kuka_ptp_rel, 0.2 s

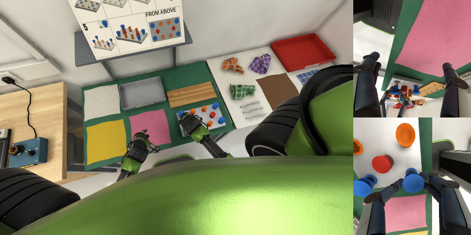R joints -25 -27 118 -18 -59 -148, 319 -138 878, -8 0 -100, -100 4 8, 27, tips 0 -22 144, 12 23 146, -12 22 146. L joints -36 -35 119 -30 -50 -104, 300 82 882, 12 -32 -94, 94 35 0, 126, tips 0 75 145, 12 -74 147, -12 -74 147. Torso joints 750. Base. Head -15 69. Camera 85 -14 1730, 35 -9 -93, -26 -97 0

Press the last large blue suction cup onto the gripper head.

R: PTP_REL {A1 0.15, A2 0.06, A3 -0.46, A4 0.01, A5 0.43, A6 -0.02}
R: GRIP(12.3)
